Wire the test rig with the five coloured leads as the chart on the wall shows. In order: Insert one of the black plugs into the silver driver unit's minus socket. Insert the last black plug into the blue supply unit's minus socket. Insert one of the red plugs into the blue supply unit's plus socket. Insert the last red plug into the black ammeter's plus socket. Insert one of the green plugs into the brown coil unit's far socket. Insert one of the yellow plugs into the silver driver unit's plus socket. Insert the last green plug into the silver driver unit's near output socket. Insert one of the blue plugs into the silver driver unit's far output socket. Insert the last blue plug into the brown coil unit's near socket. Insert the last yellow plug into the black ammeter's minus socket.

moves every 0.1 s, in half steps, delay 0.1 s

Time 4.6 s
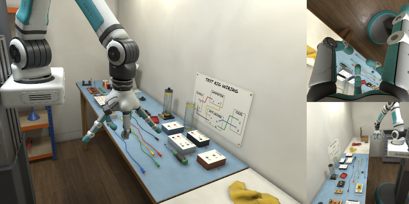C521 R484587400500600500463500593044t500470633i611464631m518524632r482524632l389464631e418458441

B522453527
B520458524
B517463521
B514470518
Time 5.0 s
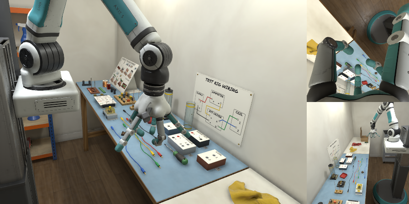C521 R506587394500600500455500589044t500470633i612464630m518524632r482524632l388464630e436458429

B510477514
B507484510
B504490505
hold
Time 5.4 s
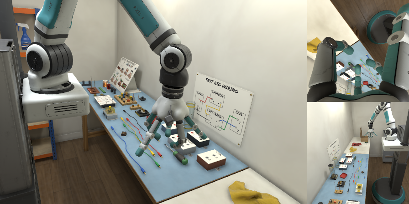C521 R517587392500600500451500587044t500470633i612464630m518524632r482524632l388464630e446458423

hold
hold
hold
hold
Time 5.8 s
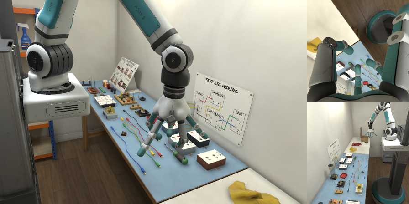C521 R518587392500600500451500587044t500470633i612464630m518524632r482524632l388464630e447458423

R500502500
R498512501e500514500
R497528500e498530501
R497540500e500542500
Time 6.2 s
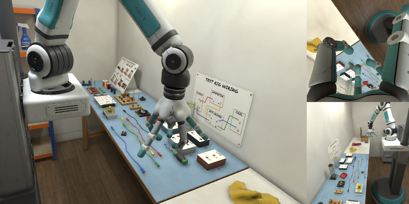C521 R518588392500600500451500587044t500470633i612464630m518524632r482524632l388464630e447459423

R498548501e504544499
R498548501e506544498
R499542498e502542499
R499538498e498540501
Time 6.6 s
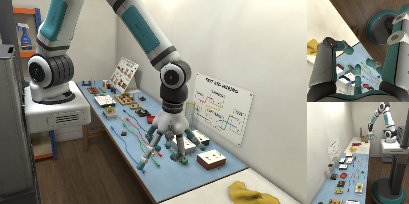C521 R518599392500600500451500587044t500470633i612464630m518524632r482524632l388464630e448468422

R498536501e498540501
R498528501e493536504
R497514500e493524504
hold
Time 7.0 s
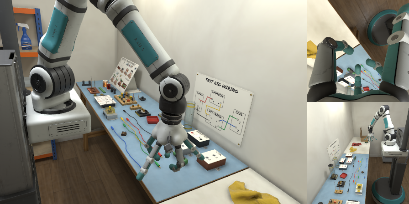C521 R518607392500600500451500587044t500470633i612464630m518524632r482524632l388464630e447477423

hold
hold
hold
R497504531500510500500
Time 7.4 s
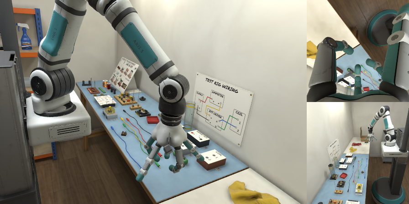C521 R518607392500600500451500587044t500470633i612464630m518524632r482524632l388464630e447478423

R495512566500520500500
R494518596500532500500
R494520612501542502500
R494520617501550502500
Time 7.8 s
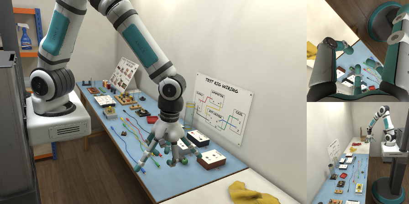C521 R517610405500600500465500594044t500470633i612464630m518524632r482524632l388464630e446477427

R492522619501556502500
R492522619501562502500
R492522619503566503500
R493522613503568503500
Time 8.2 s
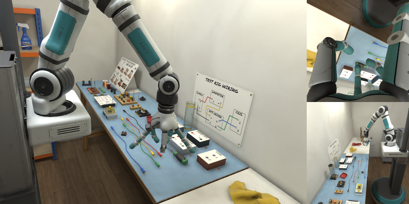C521 R516615431498600500506500600044t500470633i612464630m518524632r482524632l388464630e448477435

R493522610501568502500
R493520607501568502500
R495520606501568502500
R493520604501568504500
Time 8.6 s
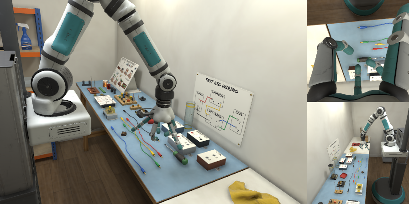C521 R514620456497600501555501583044t500470633i612464630m518524632r482524632l388464630e451479444

R493518604501568504500
R495520606500568503500
R496520608500568503500
R494520609501568504500
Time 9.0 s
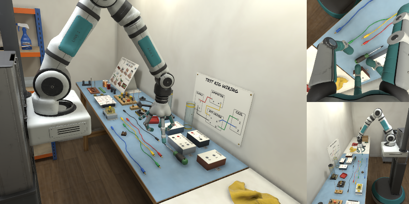C521 R513624480495600502589503545044t500470633i612464630m518524632r482524632l388464630e456483454

R494520612501566504500
R497520615500564503500
R495524616500564503500
R494534612500560503500
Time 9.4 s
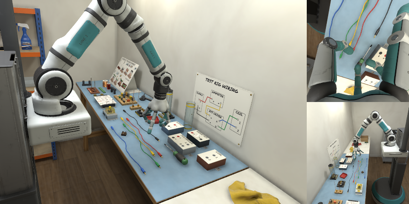C521 R512629505494600503600506496044t500470633i612464630m518524632r482524632l388464630e460490467

R495548603500554503500
R497574581500546503500
R500594552500538503500
R501582523501522502500
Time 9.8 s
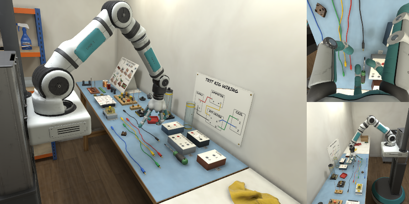C521 R511641528493600504589508456044t500470633i612464630m518524632r482524632l388464630e465502481

R501556504503508500500
R500526497
hold
hold
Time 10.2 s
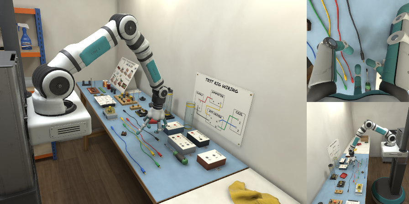C521 R511654532492600505584509447044t500470633i612464630m518524632r482524632l388464630e469511487

hold
hold
R501498494
hold
hold
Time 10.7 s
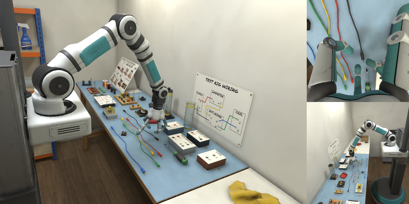C521 R511654531493600505584509447044t500470633i612464630m518524632r482524632l388464630e469511486

hold
R500512497
R501528494
R501538494500498500500
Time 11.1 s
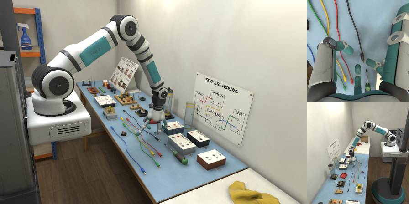C521 R511656531492600505584509447044t500470633i612464630m518524632r482524632l388464630e470512487

R499540496
R499536496500498500500
R499528496
R499520496
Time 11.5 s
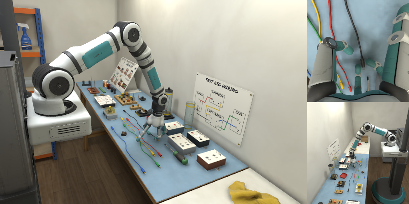C521 R511665530492600504585509448044t500470633i612464630m518524632r482524632l388464630e473518489

R499514498
R499508498
hold
Rt500504500i501500499m499499501r502499501l499500499
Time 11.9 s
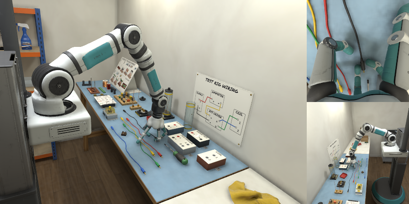C521 R511667530493600504585508448043t500470633i612464630m517523631r482523631l388464630e474520490

Rt500506500m498498501r503498501
hold
Rt500505500i502499498m498498501r502498501l498499498
Rt500504500m498498502r502498502
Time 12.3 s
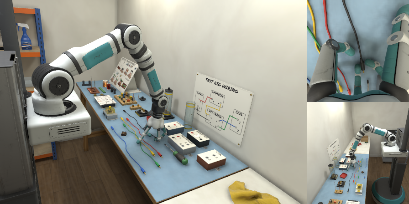C521 R511667530493600504585508448035t500475633i611464631m516521631r484521631l390464632e473520490

Rt500504500m498498502r502498502
Rt500504500m498498502r502498502
Rt500504500m498497501r502497501
Rt500504500m498497501r503497501
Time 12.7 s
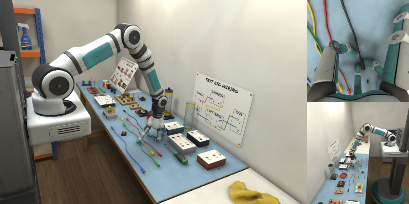C521 R511667530493600504585508448028t500480633i612464630m514519632r486518632l388464630e473520490

Rt500504500m501501501r503497501
Rt500504500r503497501
Rt500505500r503497501
Rt500505500r503497501
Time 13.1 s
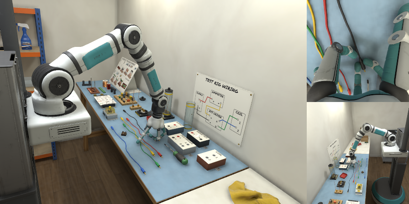C521 R511667530493600504585508448021t500485633i612464630m514517631r489515632l388464630e473520490

Rt500505500r503497501
Rt500505500r503497501
Rt500505500r503497501
Rt500505500r503497501
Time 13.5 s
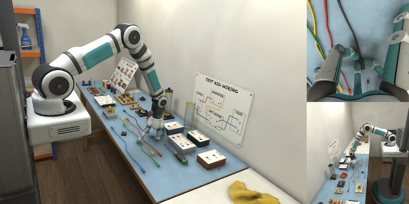C521 R511667530493600504585508448014t500491633i612464630m514517631r490512632l388464630e473520490

Rt500504500r503497501
Rr504497501
hold
Rr504497500
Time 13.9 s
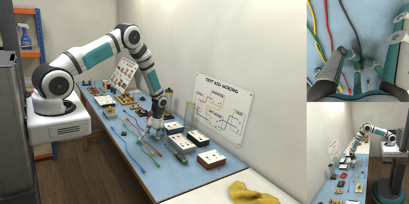C521 R511667530493600504585508448009t500496633i612464630m514518631r492508632l388464630e473520490

hold
Rr504497501
Rr505497502
Rr505496502
Rt500503497m498499500r503499498
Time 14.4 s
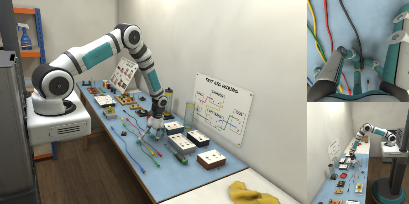C521 R511667530493600504585508448008t500495633i612464630m515518632r494505633l388464630e474520490

Rt500508493i497501503m496496497r504498494l503501502
Rt500511490i494502505m494494495r506496492l506502505
R497502497t500510492i492503507l508503507
R497494497t500508493i493502506l506502505
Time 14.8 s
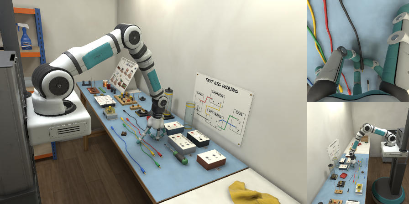C521 R511668531493600504585509448006t500497632i610464632m514517630r493505631l392465634e474520490

R497486497i494502505l504501503
R499480498i495502504l504501503
R500474497i496501503
R500468497
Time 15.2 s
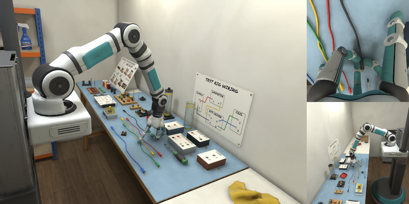C521 R511665531492600504585509448006t500497631i602467638m513517630r493506631l398467639e473518489

R499472498
hold
R499496498
R500498497
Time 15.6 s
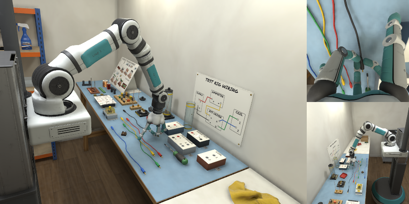C521 R511661530492600505585509448006t500497631i600467640m513517630r493506631l400467640e471515488

hold
R505488493t500511490m493493495r509492492
R513470484t500512489m493492494r509491491
R524448472504502502500
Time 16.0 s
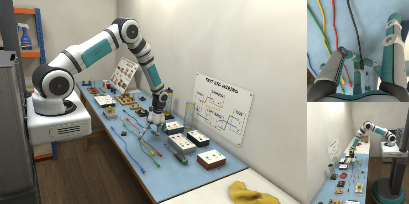C521 R512659530492600504585509448005t500497631i600467640m513516630r493506631l400467640e471514487

R536426462509504505500
R546418452514504507500m493492494
R552420446515504508500
R555428444516506510500
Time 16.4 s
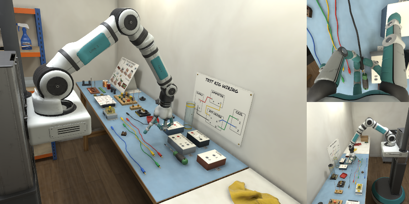C521 R520643521489599513583516447005t500498631i600467640m513516630r493505631l400467640e472505477

R558434438516506510500
R561440433517506512500
R566444432520508512500
R564450431522508513500
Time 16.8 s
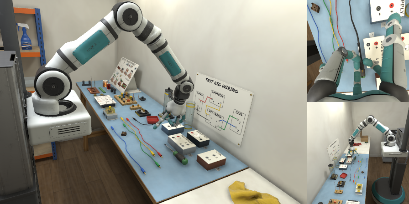C521 R534629508482595526579530446005t500498631i600467640m513516630r493505631l400467640e475501464

R564452431520506515500
R566452429520506515500t500512488
R566452429523508515500
R559458446523508515500
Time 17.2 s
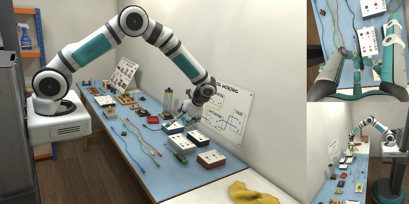C521 R548618493474587542572547448005t500498631i600467640m513516630r493505631l400467640e482504452

R546468474521508516500
R518490516521506516500
R482518559520506515500
R457536583517506514500
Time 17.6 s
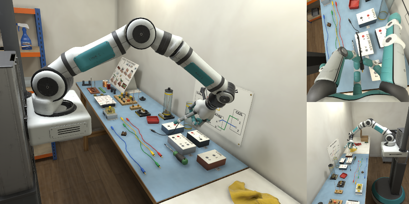C521 R556613492467575558562563454005t500498631i600467640m513516630r493505631l400467640e489513445

R450540586517506514500
R453540584519506513500
R453540584519504513500
R454546580515504511500
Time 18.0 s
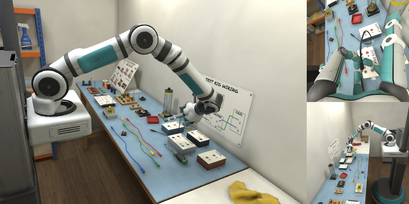C521 R546622512462562568553575461005t500498631i600467640m513516630r493505631l400467640e491518452

R457558573513504510500
R466566559511504509500
R477572538507502505500
R488564517
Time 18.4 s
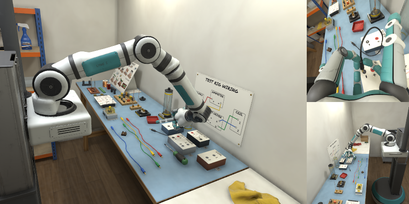C521 R537636527459553574546582466005t500498631i600467640m513516630r493505631l400467640e494528460

R495546504
R497526500
hold
hold
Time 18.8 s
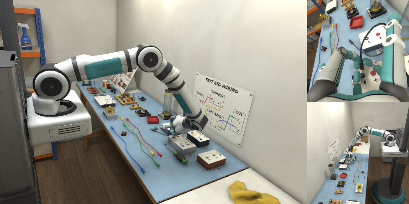C521 R536645529459552575546583467005t500498631i600467640m513516630r493505631l400467640e496536462

hold
hold
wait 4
R498506488499502506500
R500516479498506510500
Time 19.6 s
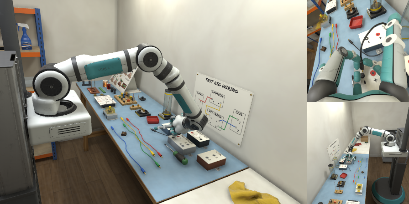C521 R536645528459552575545583467005t500498631i600467640m513516630r493505631l400467640e496536462

R499518483496504508500
R495514494
R496510498500500500500
R496508498
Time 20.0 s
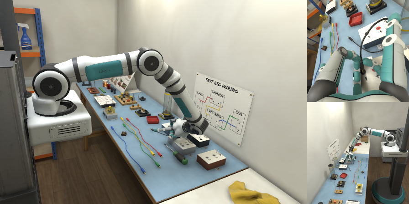C521 R536648526458552575541584464004t500498631i600467640m513515630r493505631l400467640e497539460

R499502493496496493500
R500496487490492485500
R498494486486490480500r510490490
R498498486483490480500
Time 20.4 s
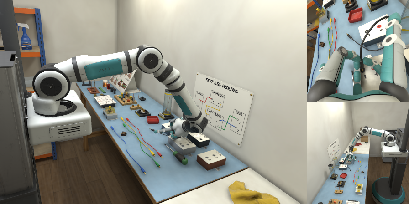C521 R536649525459558570548579462004t500498631i600467640m514514630r493505631l400467640e497537461

R498498488483492480500
R498500488482492479500
R498502488479492478500
R497502490479494481500
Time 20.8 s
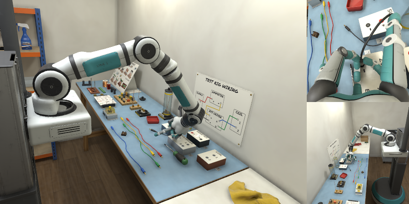C521 R536649522466573559563565456004t500498631i600467640m515513630r493505631l400467640e493529463

R498502494485498489500
R499500496
hold
hold
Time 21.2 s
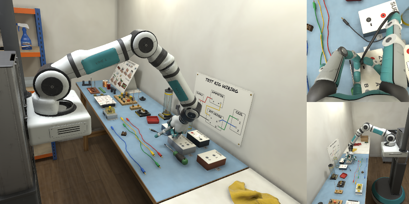C521 R536649521470580552568556452005t500498631i600467640m515514631r493505631l400467640e490524464

hold
hold
R496502495499498490500t500514486m489492492r511488488
R495502491499498483500t500520478m485487486r514484481
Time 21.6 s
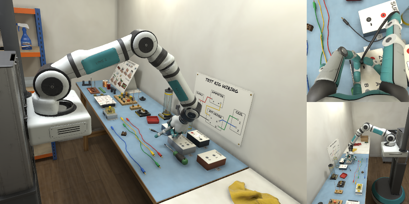C521 R536650521471580552568555452005t500498631i600467640m515513630r493505631l400467640e490524464

R495502491497498487500t500521477m485487485r515483480
R499502493496500495500
R500502497
R499502498499500498500t500520477
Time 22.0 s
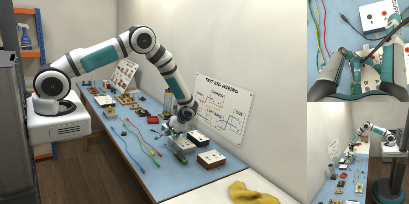C521 R536650520477583550573549452004t500499631i600467640m516512630r494506631l400467640e489520465

R499504498m484487485
R499506498500500500500
R500508497
R500508497
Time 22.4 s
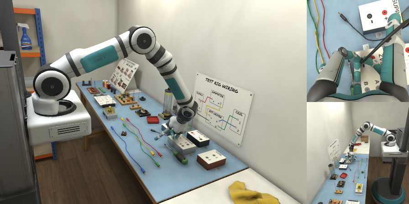C521 R536651520478584550573548452003t500499631i600467640m515511630r494506631l400467640e489520465

Rm485489487
hold
hold
hold
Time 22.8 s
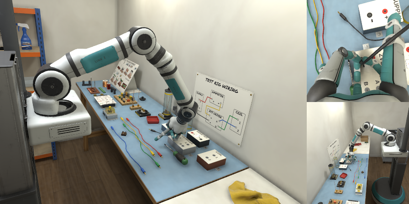C521 R536651519478584550573548452003t500499631i600467640m515511629r493506631l400467640e489521465

hold
R499504498
R499506498t500518480m486491489r514485483l501500500
R499502498t500517483m488493492r513486486
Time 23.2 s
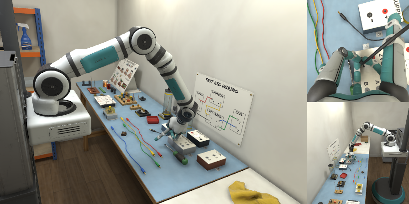C521 R536652519478584550573548452003t500499631i600467640m515510629r493506631l400467640e489521465

R499498498497500500500t500515485m488494493r512487487
R497498500488500495500m489495494r511488488l504501502
R497498500478498490500t500514486r511488488l505502503
R497498500473498486500t500514487r511489489l506502503
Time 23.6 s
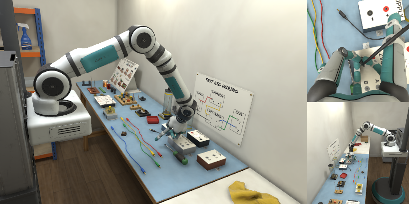C521 R536652519480587544575543449003t500498631i600467640m515511630r493505631l403468641e488520466

R497500500471498487500t500511490i499501501m491498496r509491492l505502503
R499500498471498487500t500509492m492499497r508492493l504502502
R499500498472498485500l504502502
R499502498472498485500
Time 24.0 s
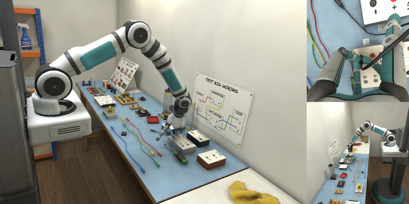C521 R536652519489596524579523443003t500498632i599468641m515511630r493505632l408470644e483516472

R500502500473498486500t500511490m492498496r510491492
R500500500484500493500t500510491m492499497r509492492
Rt500511489m491498496r510491491
Rt500510491m492499497r509492492l501500500
